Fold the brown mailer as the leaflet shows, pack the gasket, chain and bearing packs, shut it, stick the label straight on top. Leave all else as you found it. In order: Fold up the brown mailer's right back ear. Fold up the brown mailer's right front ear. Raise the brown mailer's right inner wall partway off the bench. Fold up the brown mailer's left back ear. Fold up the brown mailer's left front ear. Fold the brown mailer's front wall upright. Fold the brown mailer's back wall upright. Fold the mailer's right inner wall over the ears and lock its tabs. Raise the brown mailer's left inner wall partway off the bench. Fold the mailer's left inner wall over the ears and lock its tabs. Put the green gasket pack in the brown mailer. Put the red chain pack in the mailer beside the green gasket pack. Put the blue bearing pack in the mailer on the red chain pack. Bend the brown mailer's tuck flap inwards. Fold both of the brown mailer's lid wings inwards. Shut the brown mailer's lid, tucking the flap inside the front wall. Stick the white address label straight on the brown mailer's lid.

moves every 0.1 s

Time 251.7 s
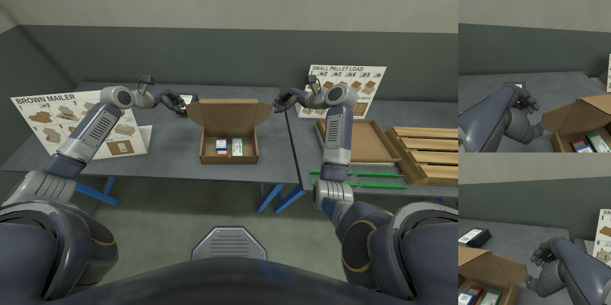C558 R550612377436576506508499600025t515528624i521568625m504568625r488568622l473571609e578616282 L452612377564577507509501400024t515472624i521433625m504432625r487431622l472429609e390590277 E500557

R476500499t500501501i500497501m500496501r500497500l500497500 L525499499t500499500i500502500m500503500r500503500l500503500e505496511
R476499498t500501500i499500500m500499500 L524499498t500497500i500501500m500501500e504496510
R482499498t501509498i500496499m500498499l500498500 L518499499t501491498i500504499m500502499
Rt500502500i500498500 L509499499t500500501i500500501m500501500
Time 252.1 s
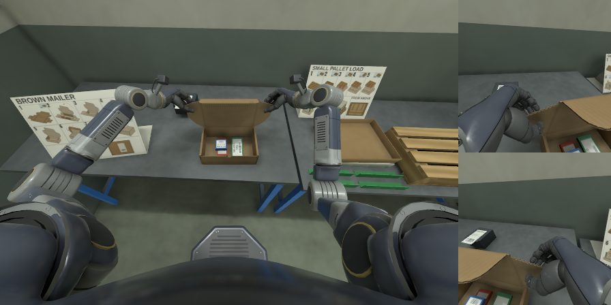C558 R541612377436576506509499600022t515529624i521566625m504565625r488565622l473568609e574617283 L461612377564577506509501400021t515470624i521435625m504434625r487434622l472432609e392589281 E500557

R499499499t500506499i500495500m500497500 Lt500495499i500503500m500503500
Rt500509497i500494498m500496499 Lt499502501i500499501m500500501
Rt500498501i501500500m500501501r500497500l500497500 Lt500494499i500503499m500502500r500503500l500503500
Rt500501500i500499500m500501500 Lt500502501i500501500m499500500
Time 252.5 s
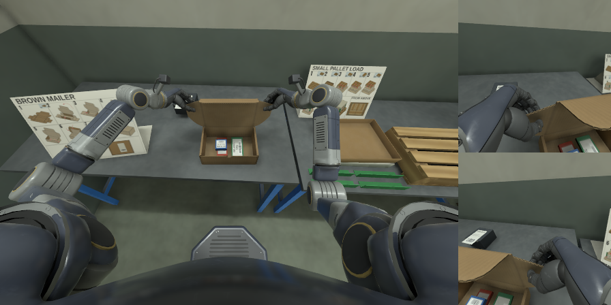C558 R540612377436576506509499600009t516537622i521560624m504562624r488564622l473567609e574617283 L462612377564577506509501400014t515466623i521437625m504436625r487435622l472433609e392589281 E500557

Rt501506498i500496499m500499499r500498500 Lt500494498i500505499m500502499
Rt501514496i499492498m500496499 Lt500501500i500499500m500501500
Rt499496502i500501501m500498501r500498500l500497500 Lt500496499i500502500m500502500r500503500l500503500
Rt499491503i500505502m500503501r500496500l500496500 Lt500505502i500498501m500499501
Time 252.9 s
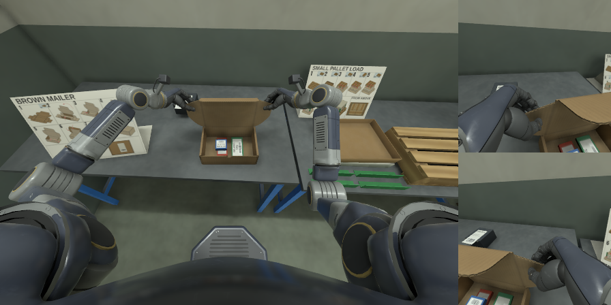C558 R540612377436576506509499600003t516541622i521558624m504561624r488562622l473564609e574617283 L462612377564576507509501400010t515464623i521439625m504438625r487438622l472436609e392589281 E500557

Rt500499500i500501500m500501500 Lt500497499i500503499m500501499
Rt501513496i500493498m500497499r500499500l499500500 Lt500502501i500501500m500503500
Rt500498501i500499501m500498501r500501500l500501500 Lt500497499i500502499m500502499
Rt500498501i500501501m500501501r500498500l500498500 Lt501491497i500505499m500502499
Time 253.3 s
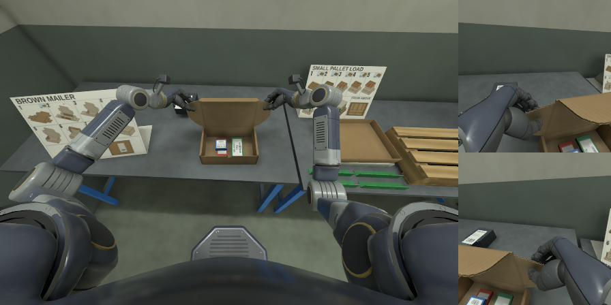C558 R540612377436576506509499600002t516541622i521557625m504560625r488560622l472562609e574617283 L462612377564576507509501400009t515464623i521441625m504440625r487440621l472438609e392589281 E500557

Rt500504499i500498499m500500499 Lt500502501i500500501m500500501
Rt499496501i500501500m500499500r500501500l500501500 Lt500499500i500499500m500500501r500502500l500502500
Lt500494498i500503499m500503500r500501500
Rt499493502m500499501 Lt500504501i500499500m500501500r500499500l501499500
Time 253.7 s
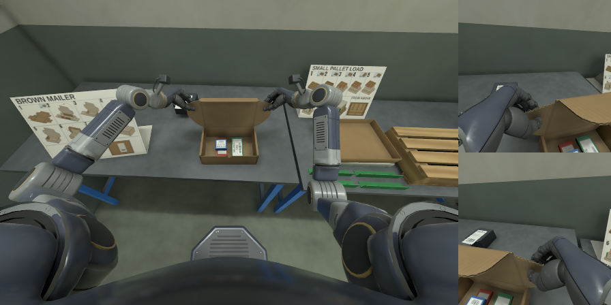C558 R540612377436576506509499600008t515536624i521559625m504560625r487560622l473561609e574617283 L462612377564576507509501400003t516460622i521443624m504441625r487441621l472439609e392589281 E500557

Rt500499500m500501500r500498500l500498500 Lt500504501i500497501r500504500l501503500
Rt501507498i500497499m500499499 Lt500497500i500501500m500501500r500502500l500502500
Rt501503500i500498500m500497500 Lt501487496i500506498m500503499l500501500
Rt501505499i500498500m500498500 Lt502483494i499509497m500504498
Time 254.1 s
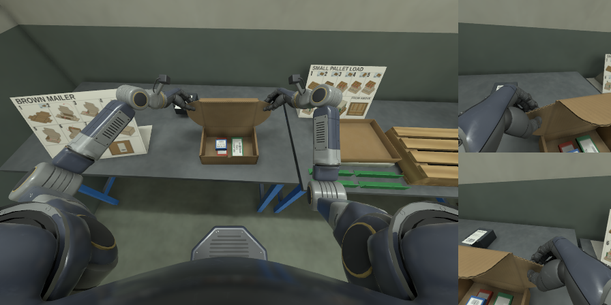C558 R540612377436576506509499600004t515539623i521557625m504559625r487558622l473560609e574617283 L462612377564576506509501400001t516459623i521444624m504443625r487442622l472441609e392589281 E500557

Rt501510496i500495498m500497499 Lt501487495i499506498r500503499l500502500
Rt502516494i499492497m500496498 Lm500504498l500504500
Rt501512496r500495500l500496500 Li500507498
Rt501513495i499492497m500496498r500496498 Lt502487495r501503499
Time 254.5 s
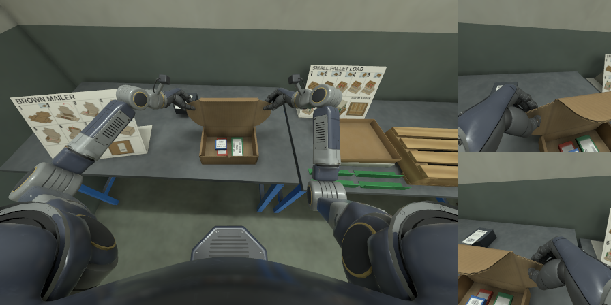C558 R540612377436576506509499600000t516543622i520556624m504557624r487558622l473559609e574617282 L462612377564576506509501400000t515458622i520444624m504443624r487443622l472444609e392589281 E500557

R500499496500503500500r501495498 L500500496500496500500
R498500491500510500500i500491497l500498500 L502500490500489500500i500508497l500501500
R497500486501516500500r500497499 L503500486501484500500m501504499
R496500484501517500500i500492497r500497499 L504501484501483500500
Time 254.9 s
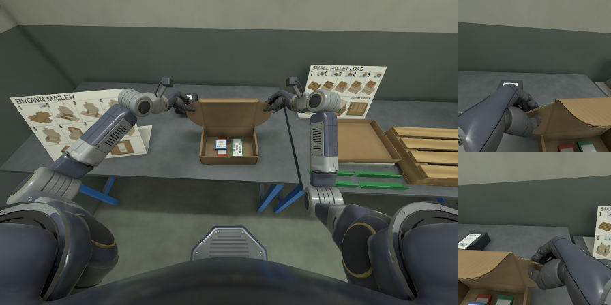C558 R540612375437576513519499598000t515542623i520555624m504557624r488557622l473555609e572621278 L462612375563577514520502402000t516458623i521445624m504443624r488443622l472445609e391592277 E500557

R495501486501517500500 L506501485501484499500t501486494
R493501488502516501500 L508501488501484499500e510516498
R491501489502516501500 L510502488502484499500e513517500
R489502489502516501500 L512502488502484499500e517519502
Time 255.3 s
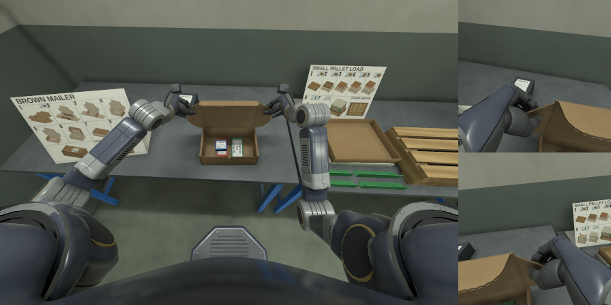C558 R539612370443575534547496588000t515543622i521555625m504557624r487558622l473555609e566626270 L463612370556575534547505412000t515457622i521445624m505443625r488442622l472445609e395599275 E500557

R488502488502516502500 L513502488502484498500e520520504
R487502489502516502500 L514502489502484498500e522518507
R485503490503516501500 L516503489503484498500t502488495i499510496m500505498e523516510
R484503491503515502500t502512495i500489496 L518503490503485498500
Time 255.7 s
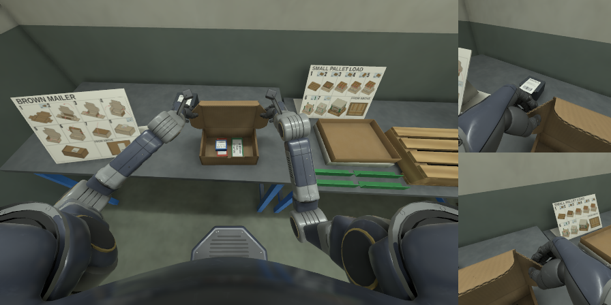C558 R535612367453573551568493573000t515544622i521558625m504556624r488555621l473555609e561629264 L466612367547572551568507427000t516456622i521442625m505444624r488445621l472445609e403607277 E500557

R483504491503515502500 L519504491503485498500
R483504492504515502500 L518504492503485498500
R481505492504514502500 L519506491504486498500m500502500
R479507492505511502500t499512495i499488496m500499501 L522507491505488498500
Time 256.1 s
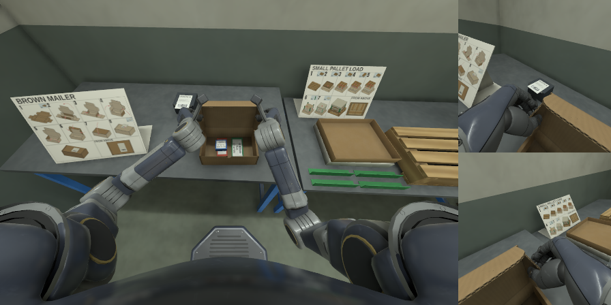C558 R531613364465568565584492554000t518543622i521559626m504555623r488554621l473555609e557630262 L471613364535567565584508447000t518457622i521441625m505446624r488446621l472445609e414612281 E500557

R481507493504507502500 L520507492504493499500t498488495m500501500
R486506496502502501500 L515506495
Rt496510496 Lt496490496m500504498
hold
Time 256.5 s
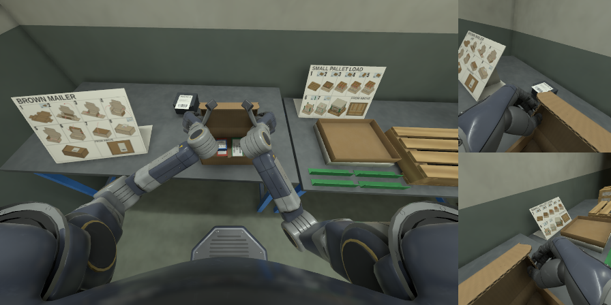C558 R528613363471563572589490545000t519544622i521563626m504556625r488554621l473555609e556630262 L474613363528564572589510456000t519456622i521437626m504443625r488446621l472445609e419614283 E500557

hold
R492511491504496500500 L510512490505504500500t495491496e496506488
R492518482510496500500 L510519481510504500500e492512473
R493522478512496500500t495509496i500484495m501498499 L509523477511505500500t498488495i499515496e491513468
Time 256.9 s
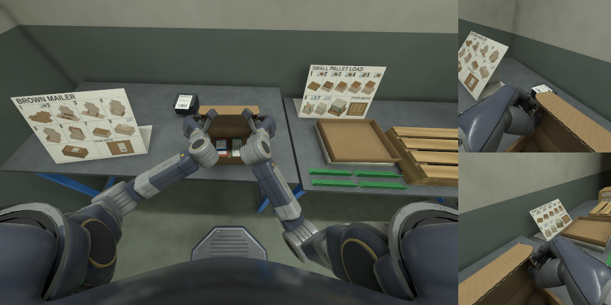C558 R528616359471558577589486544000t518544622i521563626m504556625r488554621l473555609e556632252 L474616359528557577589515457000t519456622i521437626m504444625r488446621l472445609e417616278 E500557

R494524481511495500500 L508525480510506500500
R496526484510494500500 L506526483509506501500
R498526487508494499500 L503526486507506501500
R501524489506494498500 L499524489506506501500
